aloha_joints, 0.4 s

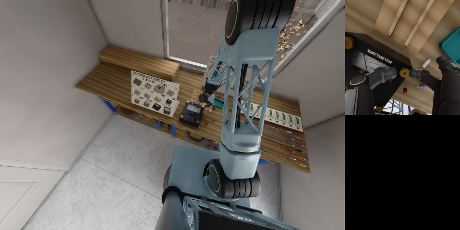R joints -15 39 -9 122 17 20 65, 596 70 833, 0 0 -100, 28 -96 0, 27, tips 0 -25 158, 30 95 177, 0 25 162, -30 95 176. Torso joints 528. Base. Camera 5 216 1662, 48 10 -87, 20 -98 0
[-0.263, 0.682, -0.158, 2.128, 0.300, 0.350, 1.140, 0.18, 0.000, -0.025, 0.158, 0.030, 0.095, 0.177, 0.000, 0.025, 0.162, -0.030, 0.095, 0.176, 0.528, 0.000, 0.000, 0.000]

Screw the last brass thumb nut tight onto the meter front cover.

[-0.241, 0.665, -0.144, 2.177, 0.300, 0.316, 1.116, 0.17, 0.000, -0.028, 0.158, 0.030, 0.097, 0.176, 0.000, 0.021, 0.159, -0.030, 0.097, 0.175, 0.528, 0.000, 0.000, 0.000]
